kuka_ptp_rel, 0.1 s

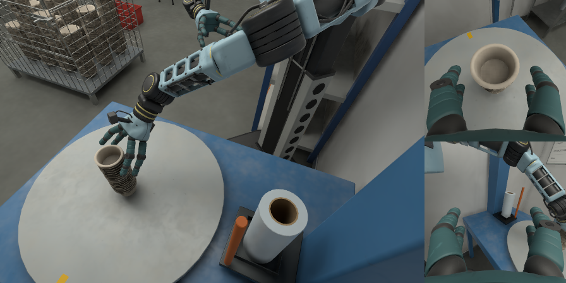R joints 45 71 -84 129 -14 33 145, 288 -22 334, -7 100 -7, 99 8 11, 112, tips 19 -66 131, 19 66 131, -19 66 131, -19 -66 131. L joints 84 19 -127 64 -138 46 13, 686 203 168, 68 22 -69, 30 -95 0, 112, tips 19 66 131, 19 -65 132, -19 -65 131, -19 65 131. Torso joints 785. Camera 595 633 694, -25 -57 -78, -93 38 2

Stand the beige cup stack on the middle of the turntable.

R: PTP_REL {A1 -0.03, A2 -0.02, A3 0.00, A4 -0.05, A5 0.01, A6 0.03, A7 -0.04}
L: PTP_REL {A1 2.22, A2 1.74, A3 0.10, A4 5.31, A5 -0.31, A6 2.76, A7 1.16}
